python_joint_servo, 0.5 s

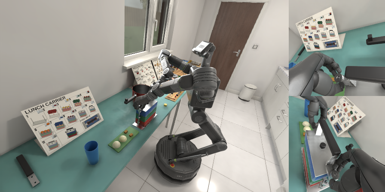R joints 113 19 -102 126 -121 66 -80, 368 63 194, -3 17 -98, 93 37 4, 24, tips 15 26 124, 23 66 125, 7 65 125, -10 40 66, -21 39 59. L joints -24 133 15 126 63 -32 94, 459 261 192, 5 -17 -98, -99 -12 -3, 22, tips 15 -28 125, 23 -65 125, 6 -65 125, -10 -40 66, -21 -39 60. Torso joints 259. Base. Camera 363 1037 764, 8 -85 -51, -99 -14 9
right.servo_j([1.969, 0.336, -1.787, 2.203, -2.104, 1.144, -1.397])
right.gripper.move(0.024)
right.move_thumb(0.015, 0.026, 0.124)
right.move_index(0.023, 0.066, 0.125)
right.move_middle(0.007, 0.065, 0.125)
right.move_ring(-0.010, 0.040, 0.066)
right.move_little(-0.021, 0.039, 0.059)
left.servo_j([-0.420, 2.323, 0.269, 2.201, 1.093, -0.563, 1.645])
left.gripper.move(0.022)
left.move_thumb(0.015, -0.028, 0.125)
left.move_index(0.023, -0.065, 0.125)
left.move_middle(0.006, -0.065, 0.125)
left.move_ring(-0.010, -0.040, 0.066)
left.move_little(-0.021, -0.039, 0.060)
torso.move(0.259)
base.move(0.000, 0.000, 0.000)

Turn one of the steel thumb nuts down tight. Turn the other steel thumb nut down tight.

right.servo_j([1.972, 0.276, -1.776, 2.204, -2.108, 1.278, -1.211])
right.gripper.move(0.002)
right.move_thumb(0.018, 0.056, 0.113)
right.move_index(0.022, 0.051, 0.120)
right.move_middle(0.005, 0.051, 0.119)
right.move_ring(-0.010, 0.040, 0.063)
right.move_little(-0.021, 0.039, 0.057)
left.servo_j([-0.393, 2.351, 0.189, 2.156, 1.212, -0.379, 1.395])
left.gripper.move(0.002)
left.move_thumb(0.017, -0.048, 0.119)
left.move_index(0.022, -0.058, 0.123)
left.move_middle(0.006, -0.056, 0.122)
left.move_ring(-0.010, -0.040, 0.062)
left.move_little(-0.020, -0.040, 0.056)
